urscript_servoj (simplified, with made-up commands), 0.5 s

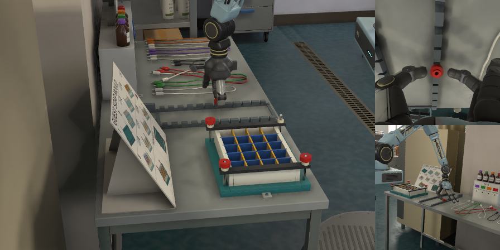R joints -15 50 -21 115 40 22 41, 642 -40 905, 1 -4 -100, 20 -98 4, 44, tips 0 -35 157, 30 122 159, 0 32 160, -30 125 157. Torso joints 662. Base. Camera 571 1829 1736, 9 -89 -44, -100 -9 -2
servoj([-0.2584, 0.8740, -0.3742, 1.9986, 0.7058, 0.3806, 0.7110])
rq_move(181)
set_thumb([0.000, -0.035, 0.157])
set_index([0.030, 0.122, 0.159])
set_middle([0.000, 0.032, 0.160])
set_ring([-0.030, 0.125, 0.157])
set_torso([0.662])
set_base([0.000, 0.000, 0.0000])

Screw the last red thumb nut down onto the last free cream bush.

servoj([-0.2942, 0.8219, -0.4200, 2.0130, 0.6751, 0.4286, 0.7389])
set_thumb([0.000, -0.036, 0.157])
set_index([0.030, 0.125, 0.156])
set_base([0.000, 0.000, -0.0003])
